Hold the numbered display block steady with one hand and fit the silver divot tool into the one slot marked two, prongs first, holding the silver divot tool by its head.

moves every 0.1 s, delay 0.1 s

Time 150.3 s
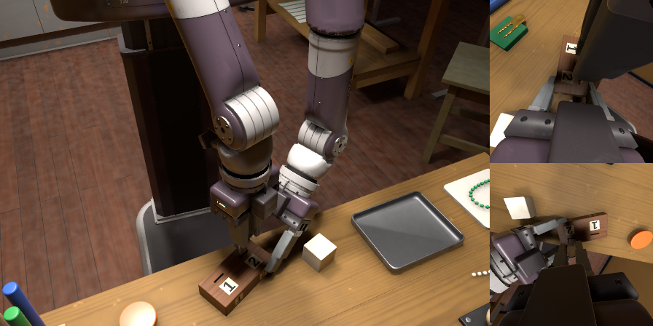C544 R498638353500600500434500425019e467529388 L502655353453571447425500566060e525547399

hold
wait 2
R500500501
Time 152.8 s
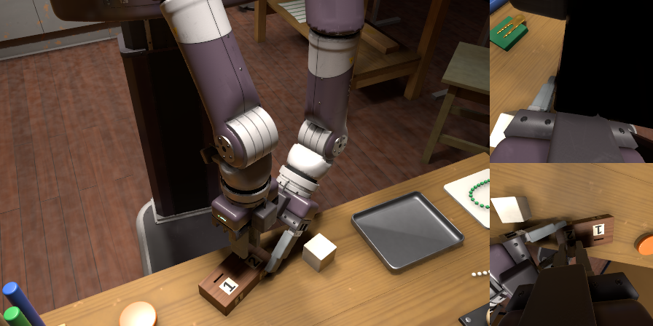C544 R498645353500600500434500425019e467536387 L502655353453571447425500566060e525547399

R500499501500500500515
hold
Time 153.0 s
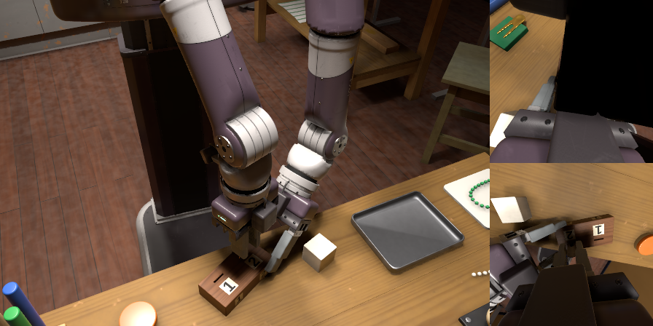C544 R498645353500600500434500425030e467536387 L502655353453571447425500566060e525547399

hold
R499499501
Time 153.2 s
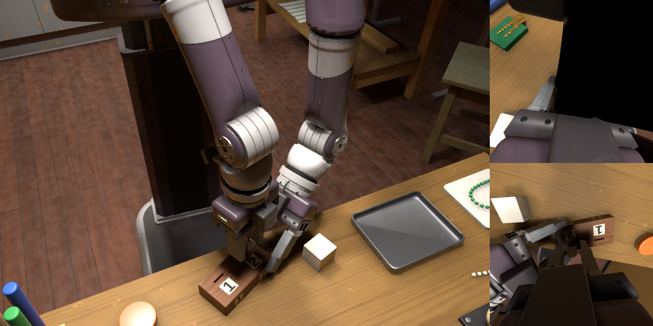C544 R499645353500600500434500425034e468536387 L502655353453571447425500566060e525547399

L499499501500500500526
R499495501
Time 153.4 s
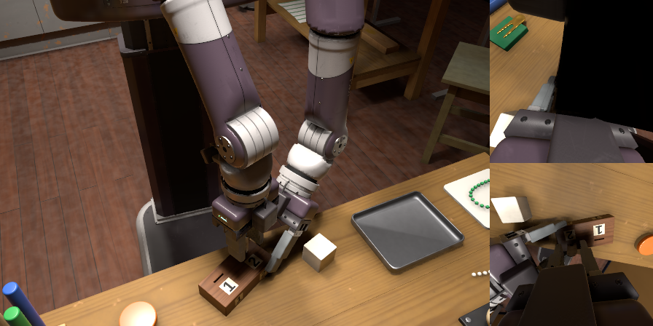C544 R498645353500600500434500425034e468536387 L502655353453571447425500566068e525547399

R499490501500500500503
R498479501 L501496503
